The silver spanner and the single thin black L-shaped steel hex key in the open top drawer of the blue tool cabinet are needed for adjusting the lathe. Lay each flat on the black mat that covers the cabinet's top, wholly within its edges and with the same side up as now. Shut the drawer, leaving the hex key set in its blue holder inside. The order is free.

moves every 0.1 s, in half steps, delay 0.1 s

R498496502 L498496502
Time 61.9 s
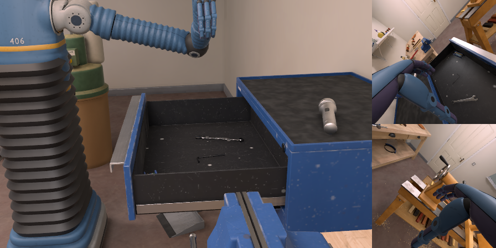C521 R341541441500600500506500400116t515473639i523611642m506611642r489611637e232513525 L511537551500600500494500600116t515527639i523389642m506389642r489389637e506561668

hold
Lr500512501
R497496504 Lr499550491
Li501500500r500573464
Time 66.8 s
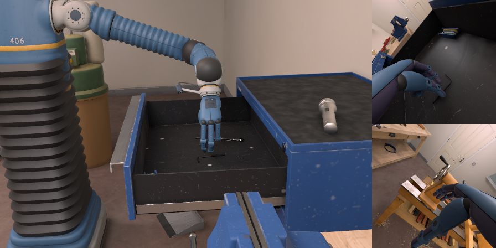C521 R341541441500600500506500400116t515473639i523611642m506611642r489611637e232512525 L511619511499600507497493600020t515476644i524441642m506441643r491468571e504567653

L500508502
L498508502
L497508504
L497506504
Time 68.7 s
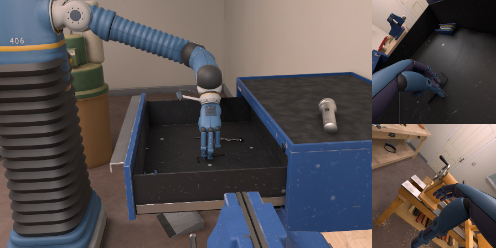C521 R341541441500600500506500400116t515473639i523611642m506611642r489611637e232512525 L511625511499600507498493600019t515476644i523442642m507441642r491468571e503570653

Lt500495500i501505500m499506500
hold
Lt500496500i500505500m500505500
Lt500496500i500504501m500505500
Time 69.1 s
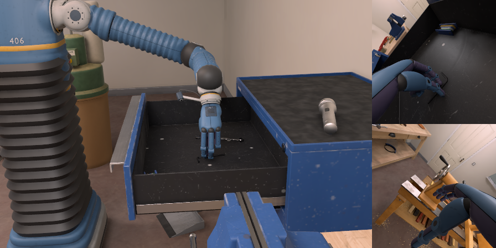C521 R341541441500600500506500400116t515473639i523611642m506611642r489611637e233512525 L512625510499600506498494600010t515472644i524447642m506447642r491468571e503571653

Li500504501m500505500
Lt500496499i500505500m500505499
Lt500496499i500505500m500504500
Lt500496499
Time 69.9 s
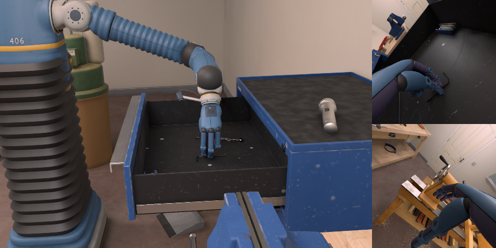C521 R341541441500600500506500400116t515473639i523611642m506611642r489611637e233512525 L512625510499600507498493600000t515468644i523454642m506454642r491468568e503571653

Lr500500496
L497506506
L497512506i499503499m500504498r500499497
L497516504
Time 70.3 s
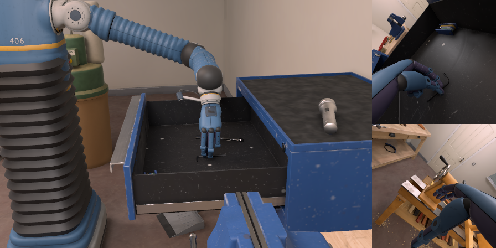C521 R341541441500600500506500400116t515473639i523611642m506611642r489611637e233512525 L512625510499600506498494600000t515468644i523454642m506454642r491468564e503571653

hold
L497502506i500501500m500502499r500499499
L497482506
L497462506
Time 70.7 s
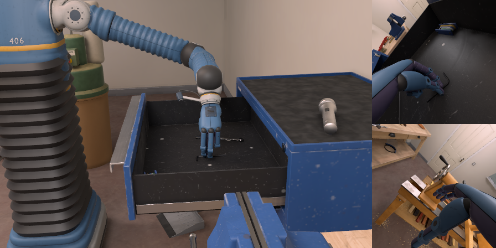C521 R342541441500600500506500400116t515473639i523611642m506611642r489611637e233512525 L511625511499600507498493600000t515468644i524454642m507454642r491466562e503570653

L497446504t501493499i499502499m499505497r500500499
L497456504t500492499i499504498r500499498
L497476504
Lt500491500m500507497r500499497
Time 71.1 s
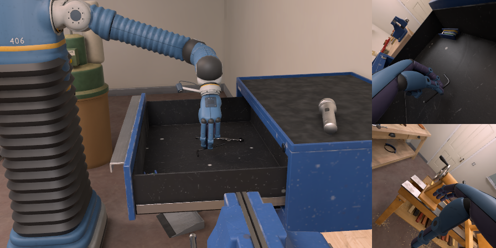C521 R341541441500600500506500400116t515473639i523611642m506611642r489611637e232512525 L511618511499600507498493600000t515466644i523455641m506453642r491466561e504567653

Li499504499r500499498
L498496502
L498490502r499499499
L498472502
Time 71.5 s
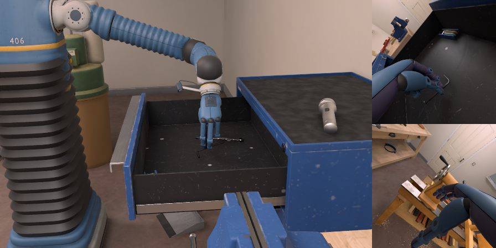C521 R342541441500600500506500400116t515473639i523611642m506611642r489611637e232512525 L511617511499600507498493600000t515466644i523456642m507454643r491464558e504567653

L498448502
L497422504
L499406504
L506398503
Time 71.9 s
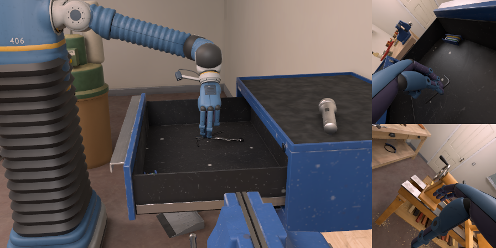C521 R341541441500600500506500400116t515473639i523611642m506611642r489611637e232512525 L511606511500600507498493600000t515466644i523456642m507454643r490464558e506563653

L515398505
L531404507
L549414512
L566432515t501491499m499508495
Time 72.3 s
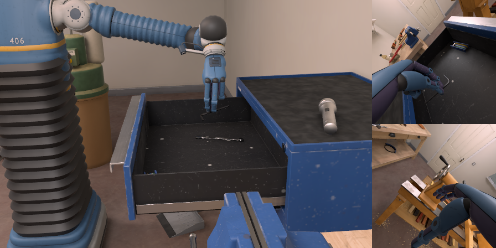C521 R341541441500600500506500400116t515473639i523611642m506611642r489611637e232512525 L518584512499600507498493600000t515466644i523456642m507454643r490464558e508552651

L581450515
L590470517500500498500
L594484518
L596492518
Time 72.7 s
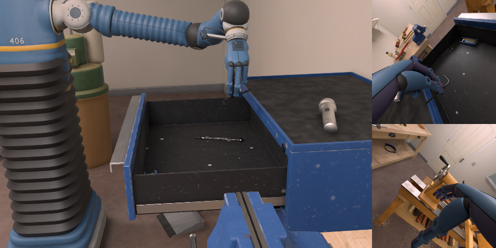C521 R341541441500600500506500400116t515473639i523611642m506611642r489611637e232512525 L537577515500600507498493600000t515467644i523456642m507454642r490464558e509549650

L595494516
L594496518
L592498517
L588504517
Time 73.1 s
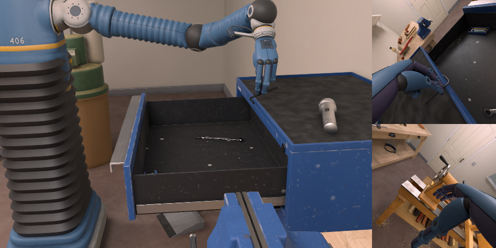C521 R341541441500600500506500400116t515473639i523611642m506611642r489611637e232512525 L558578518499600507498493600000t515467644i523456642m507454642r490464558e508551644

L577510515
L555516511
L533520508
L513520506
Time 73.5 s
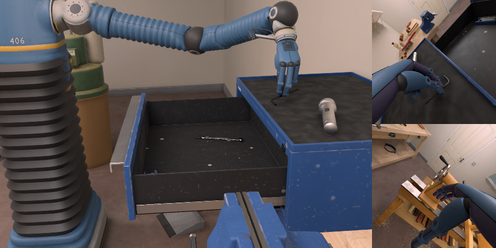C521 R342541441500600500506500400116t515473639i523611642m506611642r489611637e232512525 L570581520499600507498493600000t515467644i523456642m507454642r490464558e507553639

L501514504m499505498
Lt500496500i500499499m500498500r501502503
L497500504t500503501i501492501m500491501r501504508
Lt500508501i500488501m500487501r501502507
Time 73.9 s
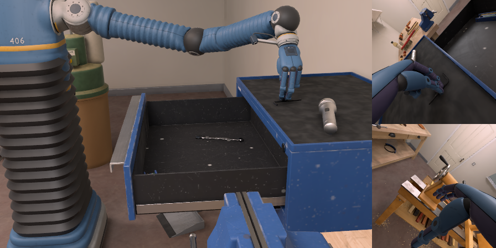C521 R341541441500600500506500400116t515473639i523611642m506611642r489611637e232512525 L571584520500600507498493600000t515465644i524455641m507455641r491465560e506554639

Li500488501r500501507
Lt500506500i500490501r500501506
Li500497500
hold
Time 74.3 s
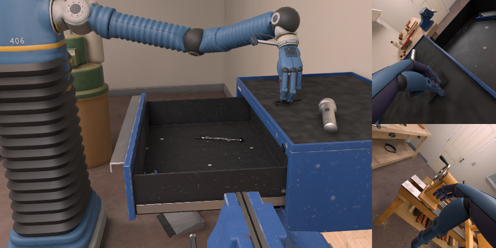C521 R342541441500600500506500400116t515473639i523611642m506611642r489611637e232512525 L571584520500600507498493600016t515474645i524442642m507443642r491469570e506554639

L495494503i500501500
hold
hold
L497492504
L497478504
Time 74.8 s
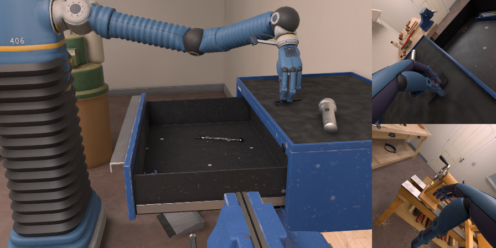C521 R341541441500600500506500400116t515473639i523611642m506611642r489611637e232512525 L571584520500600507498493600016t515474644i523443642m507443642r491469570e506554639

L493462507t500502500i500498500m500498500
L471458517500504500500t500506500i500495500m500494500
L448464530500508500500i500495500e513466553
L444476533500510500500e514458563
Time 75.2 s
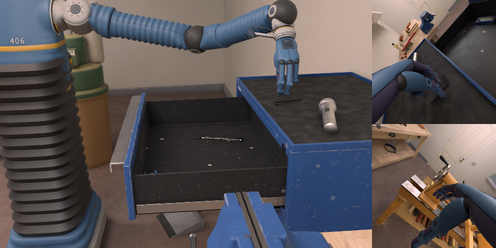C521 R342541441500600500506500400116t515473639i523611642m506611642r489611637e232512525 L568578521500600507500493600023t515477645i523440642m507439642r491469570e507552641

L450482532500508500500e509476546
R498498502 L455490527500506502500e500516526
L455492525500506502500e493546517
L440494533500510502500e486580512
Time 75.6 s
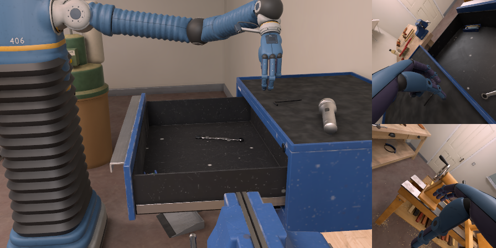C521 R341541441500600500506500400116t515473639i523611642m506611642r489611637e232512525 L556575527501600507506493600027t515480644i523438642m507437642r491469570e509548654

R498494502 L422494544500512502500e481592519
L413504550500514500500e477588529
L411514550502514500500
L420536543502512500500
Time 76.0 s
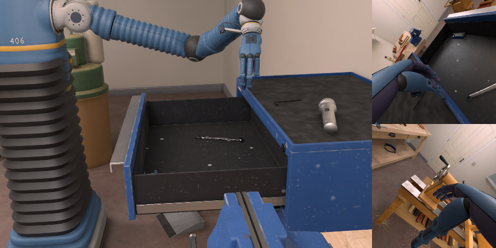C521 R341541441500600500506500400116t515473639i523611642m506611642r489611637e232512525 L542576535502600506514494599027t515480644i523438642m507437642r491469570e505564659

L429558535502512500500
L443576527502510502500
R500498502 L454582523502508502500
L462586520502506500500
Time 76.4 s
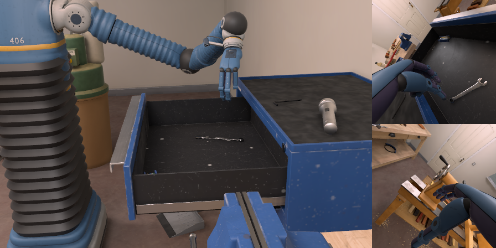C521 R341541441500600500506500400116t515473639i523611642m506611642r489611637e232512525 L529590542502600506521493597027t515480644i523438642m507437642r491469570e499579666

L466588519500506500500
L471586515
L478580511500502500500
R498496502 L485566508500502500500
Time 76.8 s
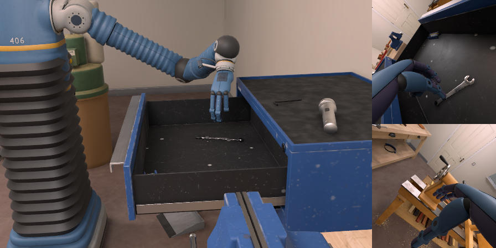C521 R341541441500600500506500400116t515473639i523611642m506611642r489611637e232512525 L522611545502600507525493597027t515480644i523438642m507437642r491469570e491593673

L489548506500502500500
L493526505
hold
hold
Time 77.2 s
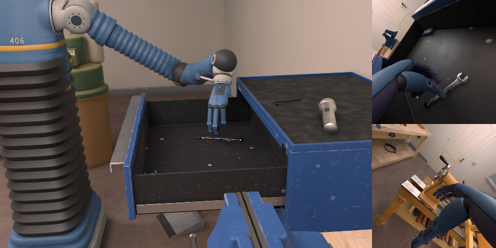C521 R341541441500600500506500400116t515473639i523611642m506611642r489611637e232512525 L521618546502600507526493596027t515480644i523438642m507437642r491469570e489596675

L498496502
hold
L497502504
L497518504500502500500
L497532506
L497528504
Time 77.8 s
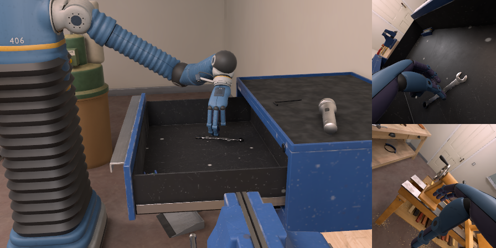C521 R341541441500600500506500400116t515473639i523611642m506611642r489611637e233512525 L521622546502600507526493596027t515480644i523438642m507437642r491469570e488597675

L498516502
L498504502
hold
Lt500499500m500501500
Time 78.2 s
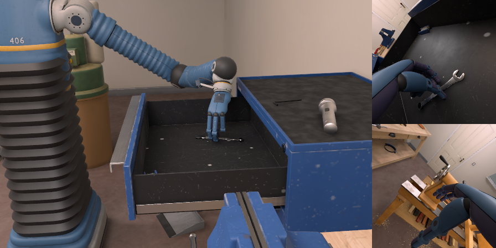C521 R341541441500600500506500400116t515473639i523611642m506611642r489611637e233512525 L521625546502600507526493596027t515480644i523438642m507438642r491469570e487598676

Lt500496500i500503501m500505500
Lt500495500
Lt500495500i500504501m500505500
L499502504t500495500i500505500m500505500
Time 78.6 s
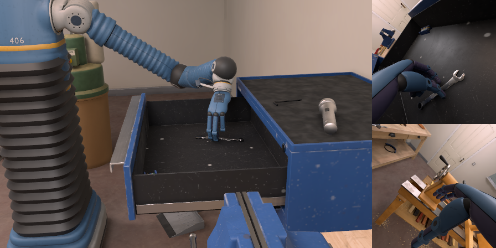C521 R341541441500600500506500400116t515473639i523611642m506611642r489611637e233512525 L521625546502600506526493596019t515476644i523441642m507443642r491469570e487598675

Li500505500m500505500
Lt500496500i500505500m500505500
Lt500496499i500504500m500505500
Lt500501500i500504500m500500499
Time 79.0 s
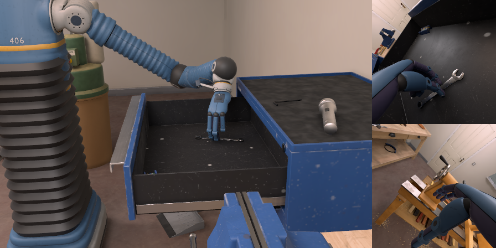C521 R341541441500600500506500400116t515473639i523611642m506611642r489611637e233512525 L521625546502600506526493596011t515473644i523447642m507448643r491469570e487599675

Li500504500m500500499
Lt500499500i500499500m500501499
Lt500493500i500500499m500504499r500500499
Lt501490500i500501499m499505499r500500496
Lm499504499
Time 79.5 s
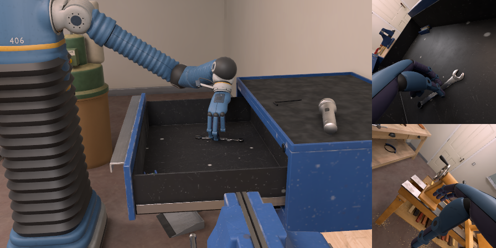C521 R341541441500600500506500400116t515473639i523611642m506611642r489611637e233512525 L521625546502600507526493596010t515473644i523448641m507448642r491469570e487598676

Lt501492500r500500496
Lr500499496
hold
hold
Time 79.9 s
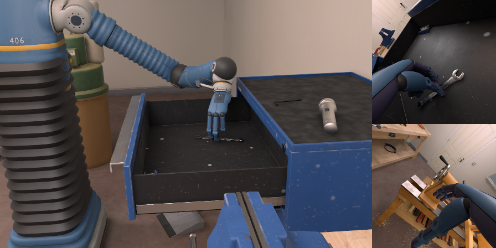C521 R341541441500600500506500400116t515473639i523611642m506611642r489611637e233512525 L521625546502600507526493596009t515472644i524449641m506448642r491468565e487598676

L499500506491500503500r500499498
L501502508483500505500
L501504508479500507500
L501506508479500507500r500499499
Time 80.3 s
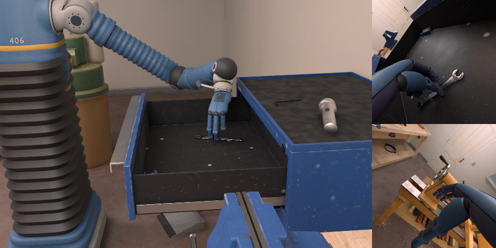C521 R341541441500600500506500400116t515473639i523611642m506611642r489611637e233512525 L521625547500600499527501596009t515472644i524448641m506448642r491467562e483603678

L501506508479500507500
L501508508479500505500
hold
L498508502496500501500t500493500i499501500m500505498
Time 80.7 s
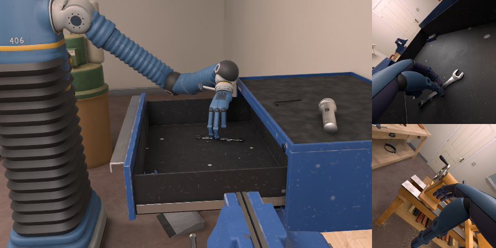C521 R341541441500600500506500400116t515473639i523611642m506611642r489611637e233512525 L521625547496599484527516595007t515471644i524449641m506448642r491466561e478610680

L498504500t500492500i499502500r500499499
L498496500r500499498
L498488500r500499497
L498478502t500491500i500502499m500505498
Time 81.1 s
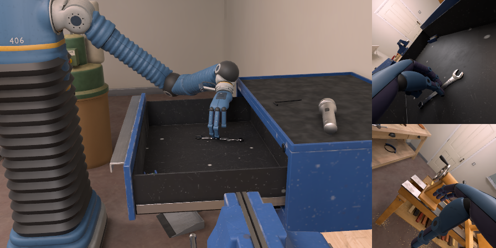C521 R342541441500600500506500400116t515473639i523611642m506611642r489611637e233512525 L521624547496599484527516595007t515471644i523450642m506448643r491465560e478610680

L496460501
L493444503
L494424501t501492500m500507497
L494408501
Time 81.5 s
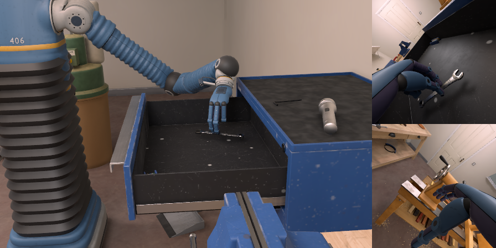C521 R341541441500600500506500400116t515473639i523611642m506611642r489611637e232512525 L521616547496599484526517595006t514470644i523450642m506448643r491465558e481607679

L496396501
L495398503
L494398501
L494398501
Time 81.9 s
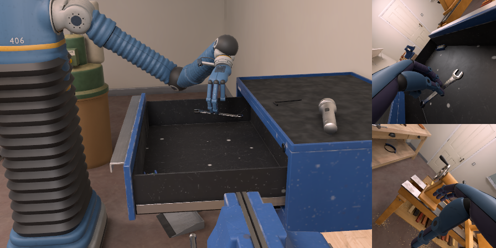C521 R341541441500600500506500400116t515473639i523611642m506611642r489611637e233512525 L520599547496599484527517595006t515470644i523450642m507448644r491465558e485601677

L498398502
L508400503e534450481
L536422504e532450481
L568446505e528456480
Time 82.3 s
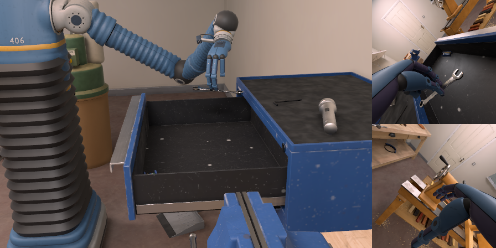C521 R341541441500600500506500400116t515473639i523611642m506611642r489611637e233512525 L520578547496599484527517595006t515470644i523450642m507448644r491465558e492592674

L586472506e523462482
L594488508e521464481
L596494506e519462481
L594494506m499507495e520458479
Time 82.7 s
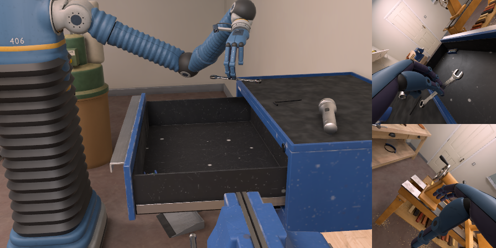C521 R342541441500600500506500400116t515473639i523611642m506611642r489611637e232512525 L540572548495599484527517595006t515470644i523450642m507448644r491465558e498581669

L594494506e520456477
L594494508e522452475
L594496508e523446473
L592498507e521444471
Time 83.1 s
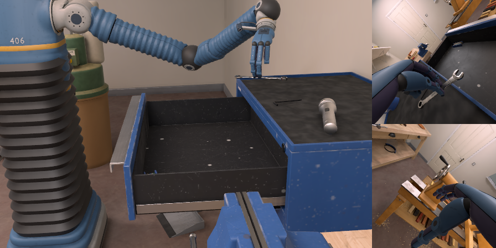C521 R341541441500600500506500400116t515473639i523611642m506611642r489611637e232512525 L561572549495599484527517595006t515470644i523450641m506448643r491465558e503571664

L580514505e514454476
L564534505e510470477
L536542504e503492484
L513538504e497508491
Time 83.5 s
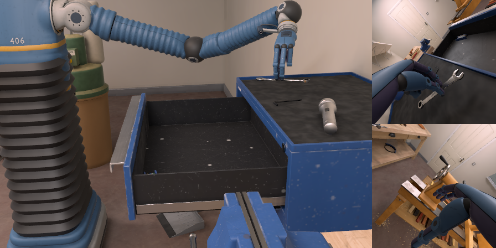C521 R341541441500600500506500400116t515473639i523611642m506611642r489611637e232512525 L576576550495599484527517595006t515470644i523450641m506448642r491465558e505565661

L500528502e497510495
L496518501t502494500i500501500m500505498
L496506501t501498500m500502499
Lt500501500i500499500m500499500
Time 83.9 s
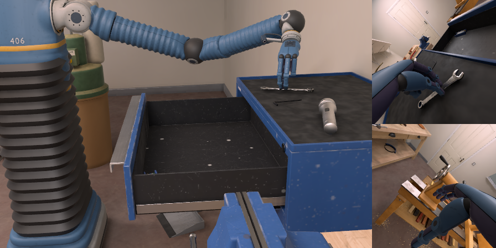C521 R341541441500600500506500400116t515473639i523611642m506611642r489611637e232512525 L578583550496599484526517595007t515470644i523450642m506448643r491465558e504567661

hold
Lt499501500i500499500m500499500
Lt499502500i500498500m500498500
Lt500504500i500495500m500495500r500501502
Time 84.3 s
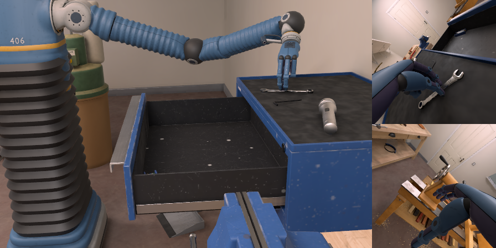C521 R341541441500600500506500400116t515473639i523611642m506611642r489611637e232512525 L578583550496599484526517595009t515472644i523448642m506447643r491465558e504567661

Lt500505500i500493500m500493499r500502506
Lr500502506
Lt500503500r500502507
Lr500502506
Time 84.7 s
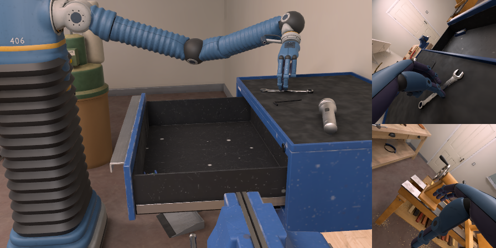C521 R341541441500600500506500400116t515473639i523611642m506611642r489611637e232512525 L578583550496599484526517595020t515476644i523442642m506440642r491467564e504567661

Lt500502500i500499500r500501505
Lt500502500r500501503
hold
Lr500500501
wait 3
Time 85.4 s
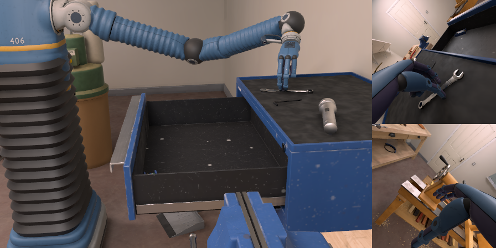C521 R341541441500600500506500400116t515473639i523611642m506611642r489611637e232512525 L578583550496599484526517595022t515477644i523441642m506440642r491468570e504567661

L495496503
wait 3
L495478503
L491460503
L467456501500494502500t500499500
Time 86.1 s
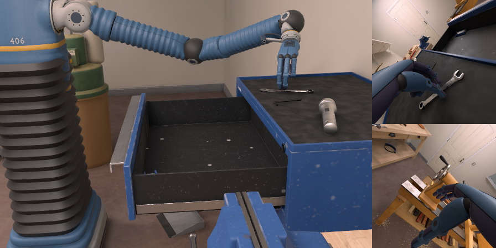C521 R342541441500600500506500400116t515473639i523611642m506611642r489611637e232512525 L577580550496599484527517595023t515478644i523441642m506440642r491468570e505566661

L438462498502488502500
L410474495504484503500
L395482495504482503500
L391490494503480505500e481544531
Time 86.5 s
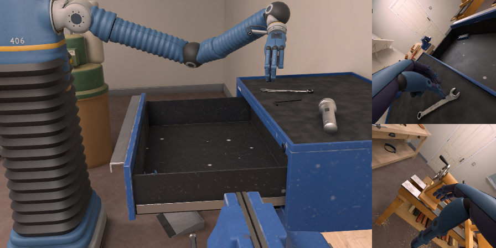C521 R341541441500600500506500400116t515473639i523611642m506611642r489611637e232512525 L561575548496599485516515598022t515477644i523441642m506440642r491468570e501575667

L391490494505480505500
L392492492505480505500
L392494492503480505500
L392494492503482505500
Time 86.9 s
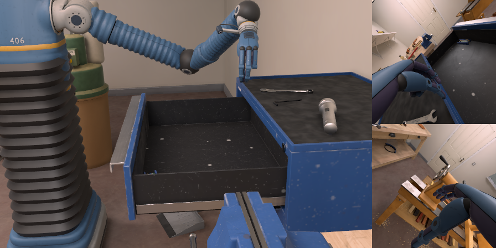C521 R341541441500600500506500400116t515473639i523611642m506611642r489611637e232512525 L541574547496599488502512599022t515477644i523441642m506440642r491468570e498581672

L390494494505482505500
L390494494505480505500
L391496494503480505500e496506510
L392496492503480505500
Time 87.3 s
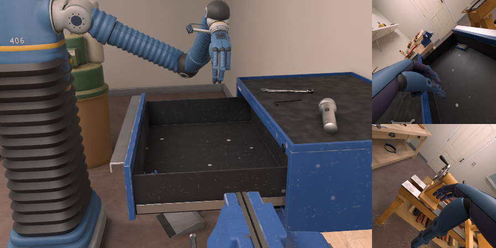C521 R341541441500600500506500400116t515473639i523611642m506611642r489611637e232512525 L518574545495599490487509599022t515477644i523441642m506440642r491468570e495586675

L392496492505482505500
L392496492505482505500
L391496494503480505500
L391496494504480503500
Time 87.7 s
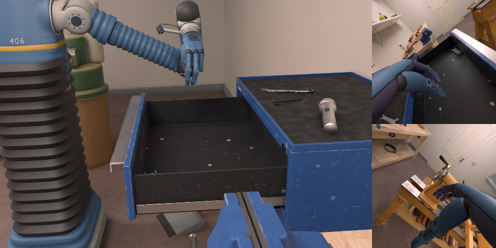C521 R341541441500600500506500400116t515473639i523611642m506611642r489611637e233512525 L493574543493600493471505596022t515477644i523441642m506440642r491468570e496585674

L392496492506480503500
L392498492505480505500
L392502492503482505500e521458469
L391504494503482505500
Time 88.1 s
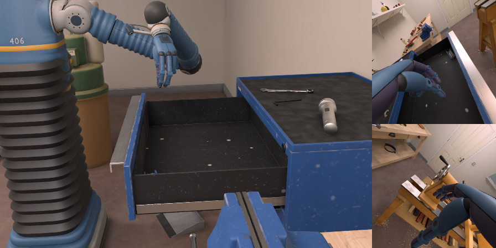C521 R341541441500600500506500400116t515473639i523611642m506611642r489611637e233512525 L473575541492600495459501591022t515477644i523441642m506440642r491468570e498581670

L391508494505482505500
L400512493505482505500
L408514493503484505500
L420516495501486504500e518430452
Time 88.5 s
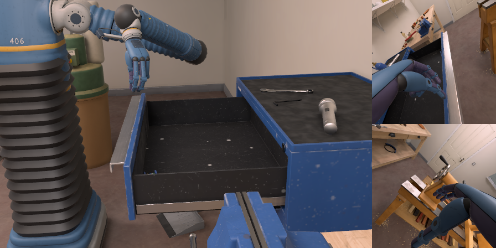C521 R341541441500600500506500400116t515473639i523611642m506611642r489611637e233512525 L449578539490599498446496584022t515477644i523441642m506440642r491468570e505565659

L432518497502488502500e512448453
L440520498502488502500e500486451
L440528498503488505500e485542445
L430544496503488505500
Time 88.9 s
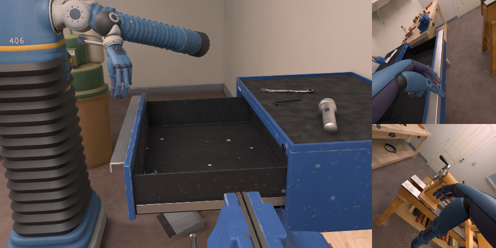C521 R341541441500600500506500400116t515473639i523611642m506611642r489611637e233512525 L438583538489599498439495579022t515477644i523441642m506440642r491468570e507558651

L426564496504488503500
L436580495502490502500
L456588499502492500500
L477584502
